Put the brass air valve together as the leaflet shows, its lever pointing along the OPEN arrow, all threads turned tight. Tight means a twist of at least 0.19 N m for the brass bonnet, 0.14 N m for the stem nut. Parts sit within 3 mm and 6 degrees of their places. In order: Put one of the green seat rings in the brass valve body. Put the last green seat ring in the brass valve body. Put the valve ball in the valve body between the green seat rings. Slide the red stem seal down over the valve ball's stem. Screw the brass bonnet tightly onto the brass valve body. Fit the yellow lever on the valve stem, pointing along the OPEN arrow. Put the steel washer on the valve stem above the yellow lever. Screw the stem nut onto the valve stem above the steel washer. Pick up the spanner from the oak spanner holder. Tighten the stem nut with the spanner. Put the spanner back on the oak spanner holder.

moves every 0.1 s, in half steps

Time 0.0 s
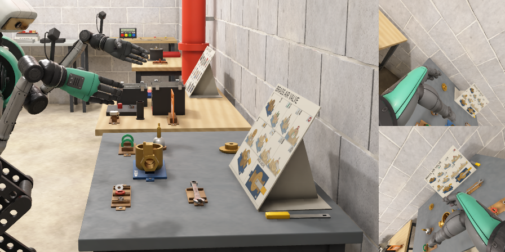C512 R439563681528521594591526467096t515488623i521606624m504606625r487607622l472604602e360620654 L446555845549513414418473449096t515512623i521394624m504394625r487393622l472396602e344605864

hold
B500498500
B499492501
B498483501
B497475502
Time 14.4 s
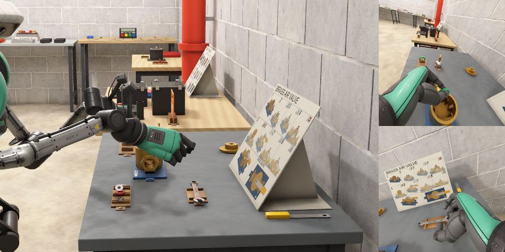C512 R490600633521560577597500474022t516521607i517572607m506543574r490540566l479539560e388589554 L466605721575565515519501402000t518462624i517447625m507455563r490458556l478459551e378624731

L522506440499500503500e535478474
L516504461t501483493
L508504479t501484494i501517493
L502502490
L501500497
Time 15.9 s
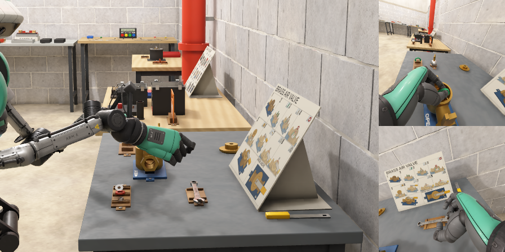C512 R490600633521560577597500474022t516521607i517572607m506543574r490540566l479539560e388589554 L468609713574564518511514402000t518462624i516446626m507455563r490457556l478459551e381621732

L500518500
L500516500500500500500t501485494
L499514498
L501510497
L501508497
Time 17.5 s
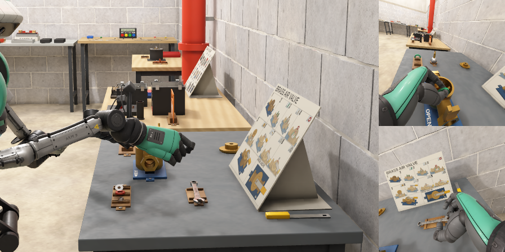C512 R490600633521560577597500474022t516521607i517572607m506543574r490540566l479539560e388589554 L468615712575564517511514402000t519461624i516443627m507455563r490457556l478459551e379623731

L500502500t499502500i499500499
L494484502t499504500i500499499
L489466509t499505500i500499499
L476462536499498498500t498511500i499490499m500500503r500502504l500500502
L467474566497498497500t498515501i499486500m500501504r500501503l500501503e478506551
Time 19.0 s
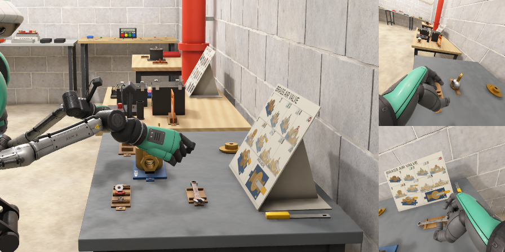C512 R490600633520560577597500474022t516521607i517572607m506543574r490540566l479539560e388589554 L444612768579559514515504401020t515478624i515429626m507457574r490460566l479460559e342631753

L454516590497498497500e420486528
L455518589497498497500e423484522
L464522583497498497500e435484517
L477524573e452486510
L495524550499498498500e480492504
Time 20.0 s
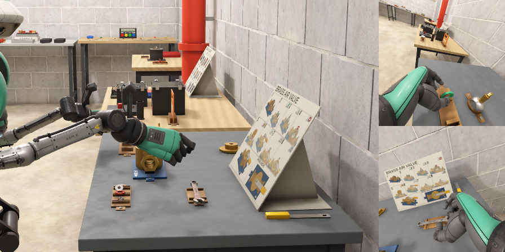C512 R490600633521560577597500474022t516521607i517572607m506543574r490540566l479539560e388589554 L437620792581557514517500402020t515478624i515429626m507457574r490460566l479460559e324626758

hold
L504504500t500497500i500503500
L512508502t500495500i500505500
L519514505t500495500i500506500
L522516506500498500500t500495500i500506500
L525518507t500496500i500506500
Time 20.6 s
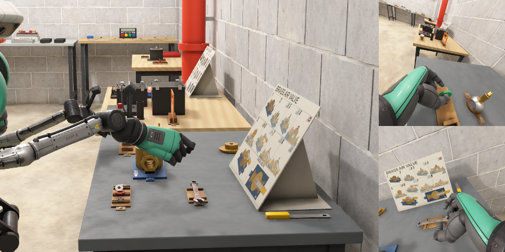C512 R490600633521560577597500474022t516521607i517572607m506543574r490540566l479539560e388589554 L440622792580558515518500402013t515473624i515434626m507457574r490460566l479460559e327627758

L524518505t499496500i500506500
L514512503t500496500i501506500
Lt500495500i501506500
L500500500t500495500i501506500
Lt500495500i501506500
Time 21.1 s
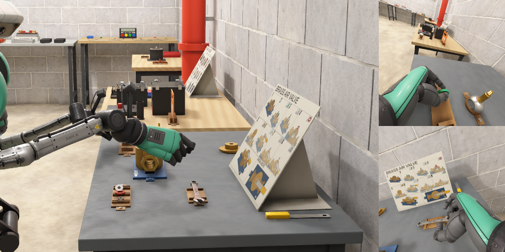C512 R490600633521560577597500474022t516521607i517572607m506543574r490540566l479539560e388589554 L444625793580557515518500402001t515466625i516443626m507457574r490460566l479460559e330628758

Lt500495500i501505499
Lt500498499i500503499
Lt501492497i501509497m500500499r500500499l500500499
Lt501486494i502515494m500500497r500500497l500500497
Lt502483493i503518492
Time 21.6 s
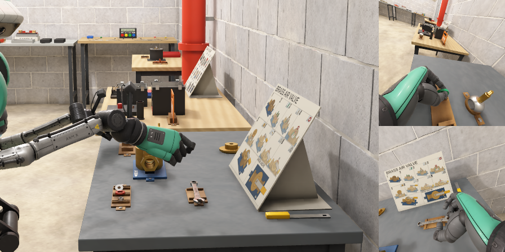C512 R490600633521560577597500474022t516521607i517572607m506543574r490540566l479539560e388589554 L444625793580558515518500402000t515463624i516447626m507457572r490460564l479460558e330628758

L500496500m500500497r500500497l501500498
L499480498t502483494m500500497r500500497l501499498e506496508
L501464493i500516493m500500497l500499498e514496512
L510456474t501487496i498511496m500500497r500500497l500500498e530500504
L520458450499500503500t501496499i498504499m500500497l500500498e546506496
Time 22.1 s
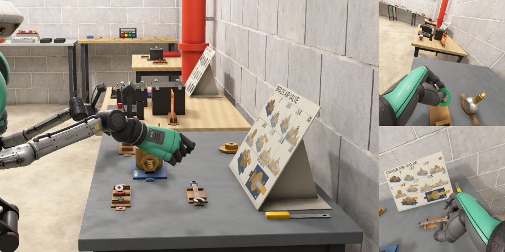C512 R490600633521560577597500474022t516521607i517572607m506543574r490540566l479539560e388589554 L445619791580558515518500402000t513460623i518451625m507457568r490460560l479460554e333628759

L526464428t503496499m500500497r500499497l500499498e557508486
L530470413500500504500t503495499i501506498l500499498e564508477
L532472408500500504500t503494499m500499498e570506470
L532472408500500504500r499499499e573504467
L533474410500500504500e574502464
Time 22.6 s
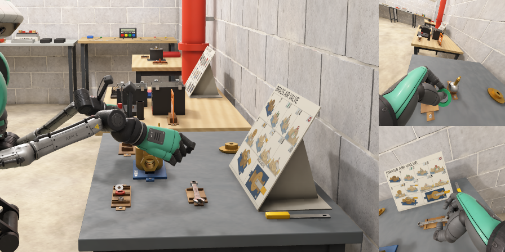C512 R490600633521560577597500474022t516521607i517572607m506543574r490540566l479539560e388589554 L453611768578561515519500402000t513461624i517451625m507456564r490459557l478459552e350630752

L533474410500500504500t503493498i501507498r500499499e574496460
L532476408499500503500e571492457
L534478407497500503500t503492498i501508497r500499500e566488452
L534486407t503490498e563486449
L534492407499500503500i501507497e556486448
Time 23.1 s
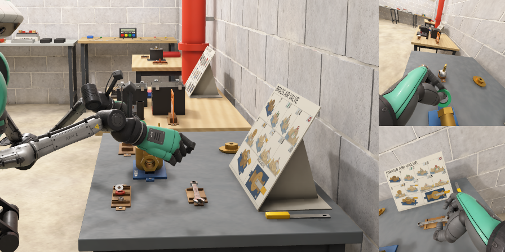C512 R490600633521560577597500474022t516521607i517572607m506543574r490540566l479539560e388589554 L462605743576564515519500402000t512462624i517452624m507456564r490457557l478459552e369627740

L530500413500500504500t503489497i501508497e545486448
L526502424t504488497e535486455
L519504444t504488496m500499499r500500499
L513506464t504487496i502510496
L507502480l500499499e510494493
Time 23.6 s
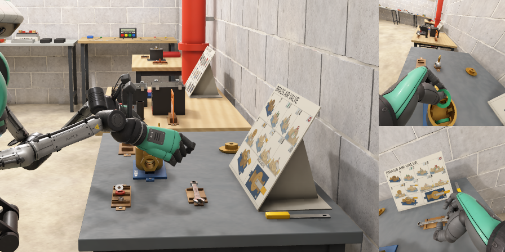C512 R490600633521560577597500474022t516521607i517572607m506543574r490540566l479539560e388589554 L468606725574565515519500402000t512461624i517452625m507455563r490457556l478459552e378624729

L502502490i502511495e509494505
Lt503487496e505496507
Lt504487496i502512495
L500498500
Li500513494
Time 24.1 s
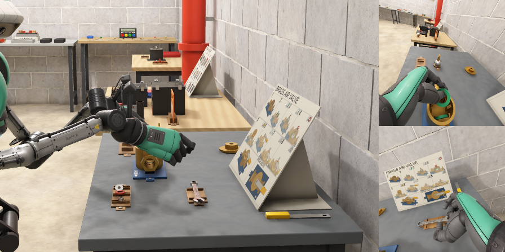C512 R490600633521560577597500474022t516521607i517572607m506543574r490540566l479539560e388589554 L468606724574565515519500402000t513459624i523453625m507455563r490457556l478458551e379624730

Lt503488496
Lt504488496i496511495
Lt505489496
Lt507489496i498512494
L499500503501502502500t511487496i502512494
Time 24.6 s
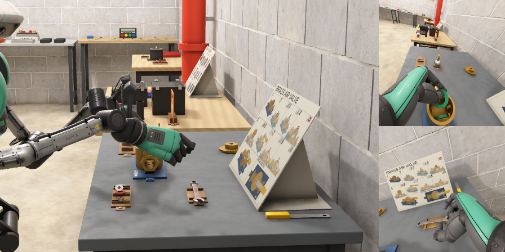C512 R490600633521560577597500474022t516521607i517572607m506543574r490540566l479539560e388589554 L468606724574565514519500402000t508458623i518454624m507455563r490457556l478458551e379624730

L501500508502506506500t512486496i502511495
L502500514504514509500
L503500523507522512500i501512495
L504500529508526514500i501514494
L504500531509528516500t512486495
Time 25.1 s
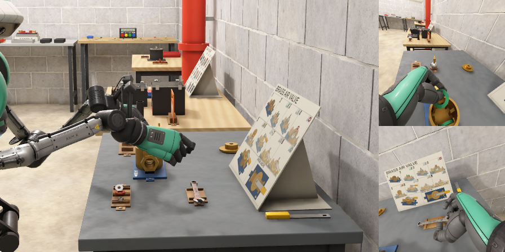C512 R490600633521560577597500474022t516521607i517572607m506543574r490540566l479539560e388589554 L469606728570571507504506400000t509459624i518454624m507455563r490457556l478458551e377624736

L504500531510530518500t513483494i503512494
L504502531512530519500i502512495
L505502533512530519500
L507500532510530518500i503513494e492490547
L507500532510532518500t513483494i502514493
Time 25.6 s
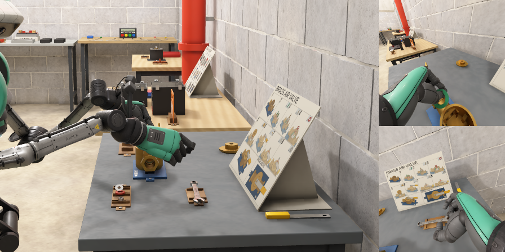C512 R490600633521560577597500474022t516521607i517572607m506543574r490540566l479539560e388589554 L470607736558582497474514405000t509458623i518455624m507455563r490457556l478458551e375622747

L505500533512532517500t514482494
L504500531512530517500t514482493
L506500530510530518500i502512494
L507502532510530518500
L507506532510530518500t515483494i502513494
